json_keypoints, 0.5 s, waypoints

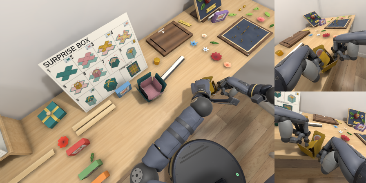R 444 -124 12, 20 40 -89, 98 -13 16, 0, tips 21 44 80, 17 47 124, 6 44 74, -10 40 66, -22 38 60. L 466 -64 32, -9 -44 -89, -86 48 -16, 0, tips 21 -45 81, 17 -48 124, 6 -43 75, -10 -40 66, -23 -39 60. Base. Camera 361 328 653, 39 -14 -91, -45 -89 -6
{"right": {"points": [420.1, -172.5, 119.4, 434.4, -122.7, 10.7, 453.9, -125.4, 13.9], "thumb": [20.5, 43.6, 80.4], "index": [17.3, 46.9, 124.2], "middle": [6.0, 43.7, 74.5], "ring": [-10.3, 40.1, 66.4], "little": [-22.3, 38.3, 59.9]}, "left": {"points": [476.0, -10.9, 139.1, 457.2, -58.9, 30.3, 474.4, -68.6, 33.4], "thumb": [20.8, -44.5, 80.6], "index": [17.2, -47.8, 124.5], "middle": [6.3, -43.3, 74.6], "ring": [-10.2, -40.2, 65.8], "little": [-22.5, -39.0, 59.8]}, "base": [0.0, 0.0, 0.000]}

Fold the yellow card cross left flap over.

{"right": {"points": [420.4, -172.8, 119.3, 434.7, -123.1, 10.6, 454.2, -125.8, 13.8], "thumb": [20.6, 43.7, 79.9], "index": [16.8, 48.3, 125.1], "middle": [5.8, 43.6, 74.7], "ring": [-10.3, 40.1, 66.3], "little": [-22.2, 38.4, 60.1]}, "left": {"points": [473.3, -18.5, 128.2, 454.5, -66.5, 19.4, 471.7, -76.2, 22.6], "thumb": [20.7, -44.6, 80.7], "index": [16.9, -47.9, 124.9], "middle": [6.1, -42.9, 74.3], "ring": [-10.2, -40.2, 65.7], "little": [-22.4, -38.3, 59.5]}}
